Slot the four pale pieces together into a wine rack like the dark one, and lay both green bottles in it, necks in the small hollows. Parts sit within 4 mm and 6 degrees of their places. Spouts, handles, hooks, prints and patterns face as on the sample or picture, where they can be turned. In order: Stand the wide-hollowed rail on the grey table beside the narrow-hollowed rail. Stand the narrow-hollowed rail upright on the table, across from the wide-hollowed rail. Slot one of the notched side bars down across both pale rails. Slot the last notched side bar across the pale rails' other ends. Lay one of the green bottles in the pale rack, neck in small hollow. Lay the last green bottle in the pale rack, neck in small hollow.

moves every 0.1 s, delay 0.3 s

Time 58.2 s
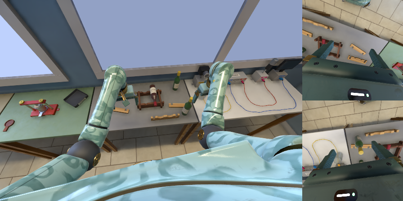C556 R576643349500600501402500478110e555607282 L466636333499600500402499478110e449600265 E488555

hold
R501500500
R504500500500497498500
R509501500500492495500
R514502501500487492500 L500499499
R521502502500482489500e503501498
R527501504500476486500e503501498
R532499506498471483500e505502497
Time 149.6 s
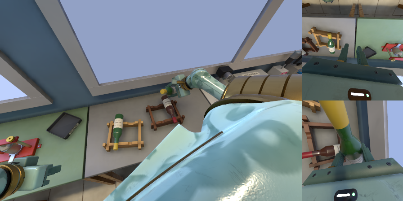C552 R523631367447578533466445576048e599590294 L420614264497595531400499495025e381548188 E455552

R466501478507487488500
R466501477507486488500
R467501477506486488500
R467502476506486487500
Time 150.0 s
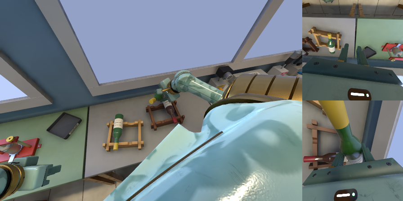C552 R508632358456584532443447563048e593592302 L420614264497595531400498495025e381548188 E455552

R467503475506487487500
R468504474507487488500
R470505474507486488500
R472507472506486488500
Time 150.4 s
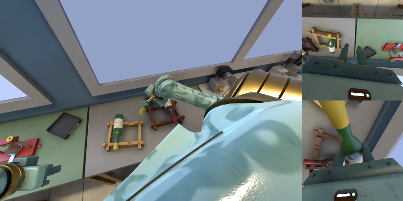C552 R494633349466588533423454544048e581597309 L420614264497595530400498495025e381548188 E455552

R474509471506487488500
R476513470506487488500
R478517472507487488500
R482525476506487488500
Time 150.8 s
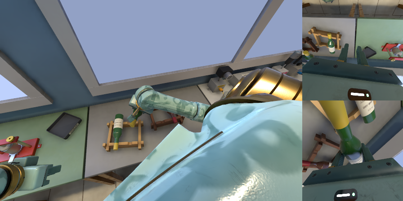C552 R481636338476590536409466524048e564605309 L420614264497595530400498495025e381548188 E455552

R487531480506488489500
R493529488504491492500e489500502
R498523494502494495500
R501512499
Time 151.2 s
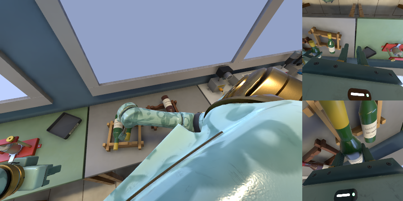C552 R472645327486590542402483503048e551610304 L420614264497595531400498495025e381548189 E455552

hold
R500498499501500500500
hold
hold
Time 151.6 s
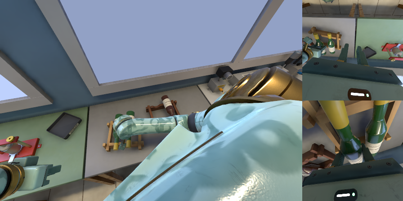C552 R470655324489589544401492493048e548610305 L420614264497595531400499495025e381548188 E455552

R501508501
R502517502
R501517502
R501511500
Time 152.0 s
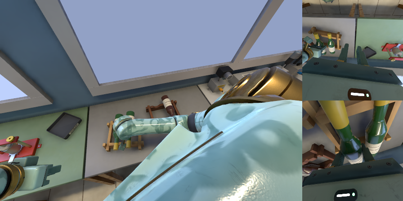C552 R470655324490589545401492493048e548610305 L420614264497595531400499495025e381548188 E455552

R500505499
R501500499
hold
hold
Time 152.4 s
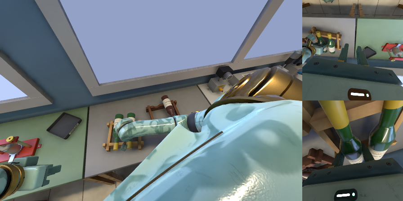C552 R470662324489589545401492493048e548609305 L420614264497595531400499495025e381548188 E455552

R501501500500500500512
hold
hold
hold
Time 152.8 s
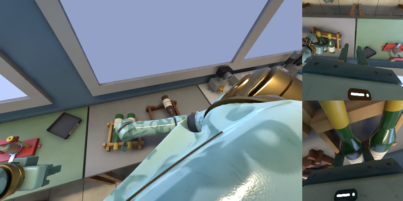C552 R470662324489589545401491493048e549610305 L420614264497595531400499495025e381548188 E455552

R500498499
R500493497
R501486493e501500498
R502478489e501502495
R503473486e501504489
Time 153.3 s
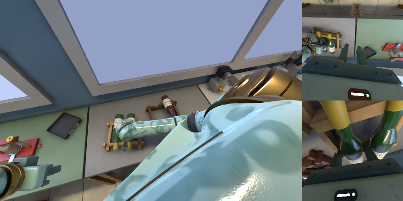C552 R470662324489589545401492493060e549610305 L420614264497595531400499495025e381548189 E455552

R503470485e500506484
R502468485e497507482 L500499500500500500529
R500467487e492508479 L500500499
R499469491501501500500e488508478
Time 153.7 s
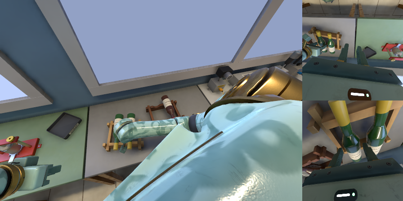C552 R471654320489589545401491493060e549611303 L420614264497595531400499495025e381549188 E455552

R501477490e492506479 L500501499
R504488489500502500500e498504483 L500501499500499499500
R505495493 L500500499
hold
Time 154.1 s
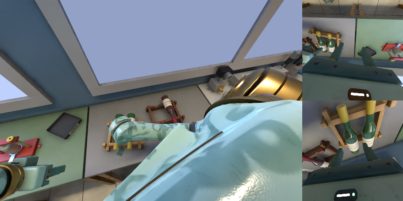C552 R471641315489589545401491493060e547613295 L420614264497595531400499495054e381549188 E455552

hold
hold
R500500499
hold
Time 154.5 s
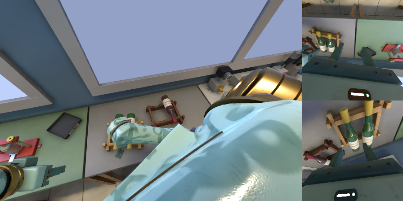C552 R473637312490589545401491495060e546615290 L420614264498595530400500494054e381549188 E455552

hold
hold
hold
hold
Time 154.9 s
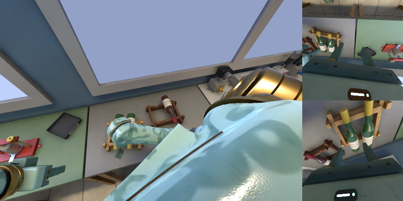C552 R473638312490589545401491495060e546615290 L420614264498595530400500494054e381549188 E455552

hold
hold
hold
hold
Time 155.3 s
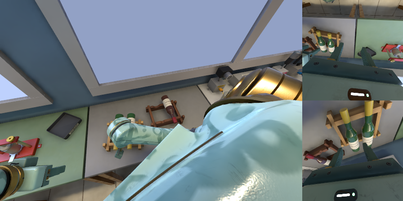C552 R473638312490589545401491495060e546615290 L420614264498595530400500494054e381549188 E455552

hold
hold
hold
hold
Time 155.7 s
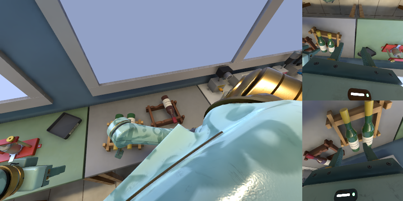C552 R473638312490589545401491495060e546615290 L420614264498595530400500494054e381549188 E455552

done
